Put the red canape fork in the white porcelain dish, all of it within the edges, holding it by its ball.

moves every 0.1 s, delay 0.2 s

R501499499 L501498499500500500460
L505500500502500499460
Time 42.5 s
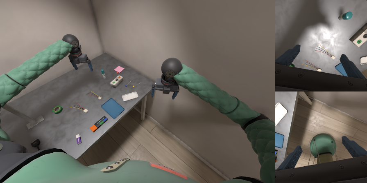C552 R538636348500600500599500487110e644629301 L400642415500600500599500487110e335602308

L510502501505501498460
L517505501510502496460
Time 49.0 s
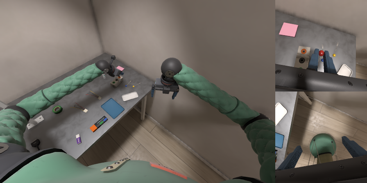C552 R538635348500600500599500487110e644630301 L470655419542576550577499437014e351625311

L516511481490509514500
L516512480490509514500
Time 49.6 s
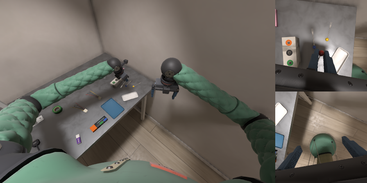C552 R538635348500600500599500487110e643630301 L479663407524593526564505423014e361624324

L515517480490508514500
L514518482491508513500
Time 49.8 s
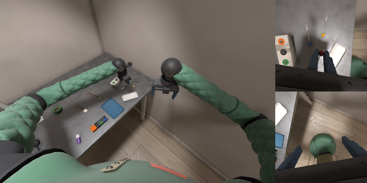C552 R538635348500600500599500487110e643630301 L482667403516597518558505419014e366624328

L511515486493507510500
L508511489494505508500
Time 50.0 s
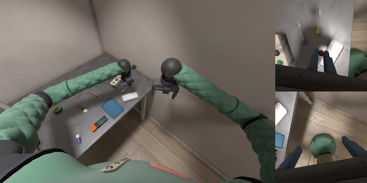C552 R538635348500600500599500487110e643630301 L485671399508599510553505415014e371625332

L504505493
hold
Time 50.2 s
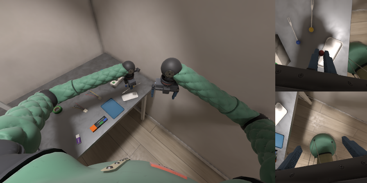C552 R538636347500600500599500487110e643629301 L487674397500600505548504412014e376626335

hold
hold
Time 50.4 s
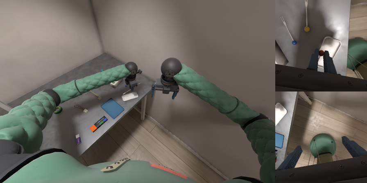C552 R538635347500600500599500487110e643629301 L488676395497600502546503411014e378626336

hold
hold
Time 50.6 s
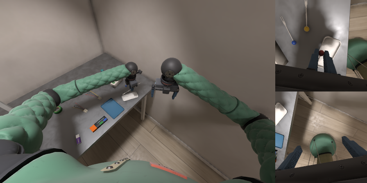C552 R538635347500600500599500487110e643630301 L488676395497600502546503411014e378626336

L499499500
hold
L499499499
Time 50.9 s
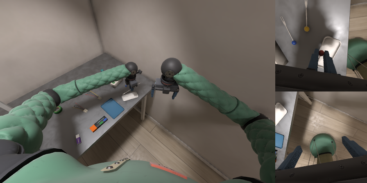C552 R538635347500600500599500487110e643630301 L488676395497600502546503411014e378626336

hold
hold
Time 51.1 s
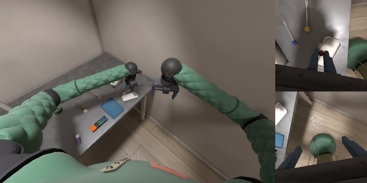C552 R538635347500600500599500487110e643630301 L488676395497600502546503411014e378626336

L504502496498502502500
L507505492497504505500
L511510487495505508500
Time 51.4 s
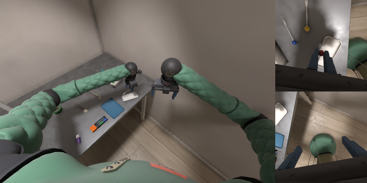C552 R538635347500600500599500487110e643630301 L488676395497600502546503411014e379626336

L513514484494506509500
L511517487495505507500
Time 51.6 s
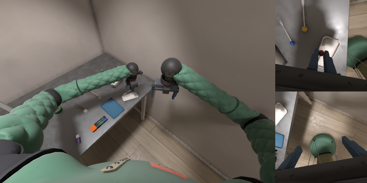C552 R538635348500600500599500487110e643630301 L489677394494600500544502410014e381626337

L507517492497503504500
L502516496
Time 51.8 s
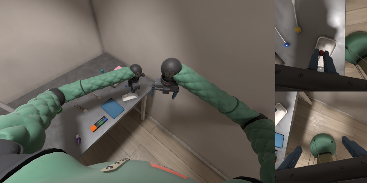C552 R538635348500600500599500487110e643630301 L492680391487599496540501408014e385627339

L501514497
L499507499
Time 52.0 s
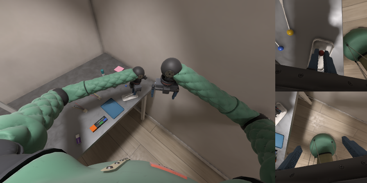C552 R538636347500600500599500487110e643629301 L493684389484598494538500407014e387629339

hold
hold
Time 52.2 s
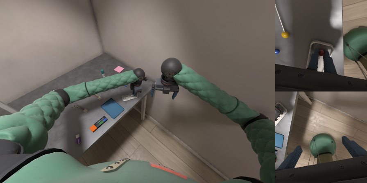C552 R538635347500600500599500487110e643630301 L494688389483598493537500407014e389630339

L500499499
L500499499500500500510
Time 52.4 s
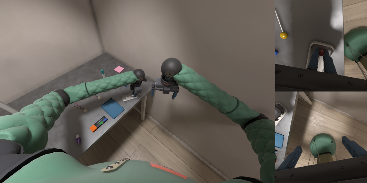C552 R538635347500600500599500487110e643630301 L493688389484598493537500407014e388630339

L500499499500501500508
hold
hold
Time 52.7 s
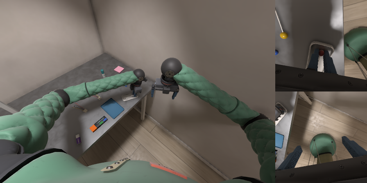C552 R538636347500600500599500487110e643630301 L493688389483598493537500407024e388630339

L500497499
L500491499
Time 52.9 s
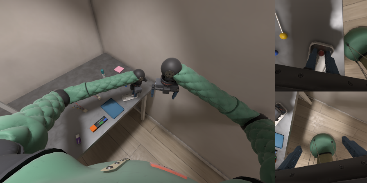C552 R538636347500600500599500487110e643630301 L493688389483598493537500407022e388630339

L500482499
L498469498501500498500e496489506
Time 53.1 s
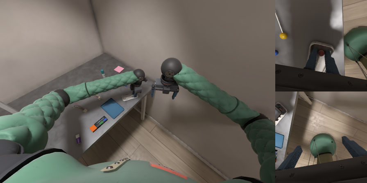C552 R538635347500600500599500487110e643630301 L493688389483598493537500407022e388630339

L497460496502500496540e490487505
L494457494503499494540e483487500
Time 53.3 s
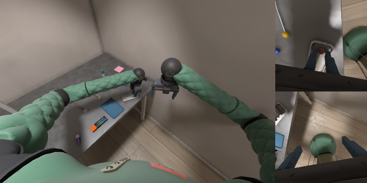C552 R538635347500600500599500487110e643629301 L494684389484598494537500407022e387628340

L492460491503500492540
L492468493502500493540
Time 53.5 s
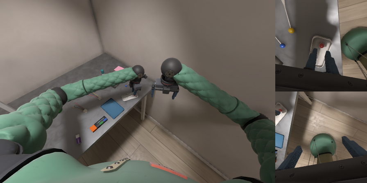C552 R538635347500600500599500487110e643630301 L493675388487599495537501407037e383625340

L495479494501500495540
L498489497501500497524
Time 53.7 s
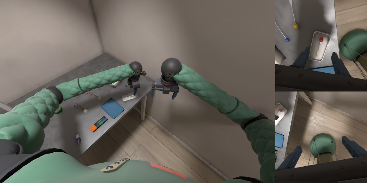C552 R538636347500600500599500487110e643630301 L491669387492600497537501407065e380624339

L499495499
hold
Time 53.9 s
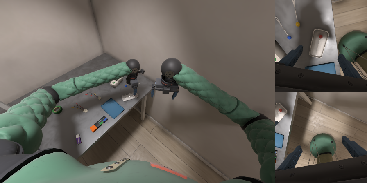C552 R538636348500600500599500487110e643630301 L491664386496600498537500407105e378623338

hold
hold
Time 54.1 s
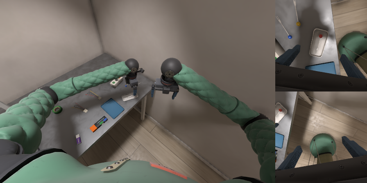C552 R538636348500600500599500487110e643630301 L490664386497600499537500407110e377623338

hold
hold
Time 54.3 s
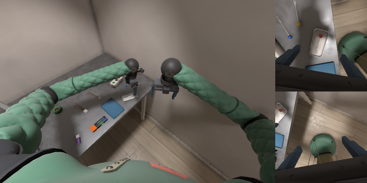C552 R538636348500600500599500487110e643630301 L490664386497600499537500407110e377622338

hold
hold
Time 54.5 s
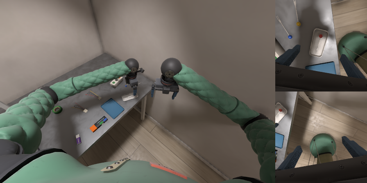C552 R538636348500600500599500487110e643630301 L490664386497600499537500407110e377622338

hold
hold
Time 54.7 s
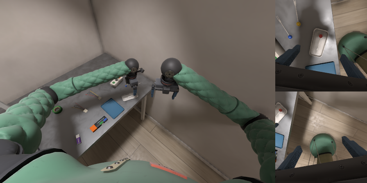C552 R538636348500600500599500487110e643630301 L490664386497600499537500407110e377623338

hold
hold
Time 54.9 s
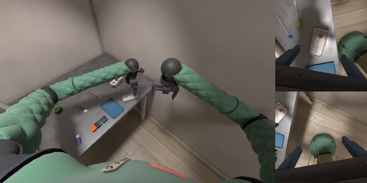C552 R538636348500600500599500487110e643630301 L490664386497600499537500407110e377623338

done
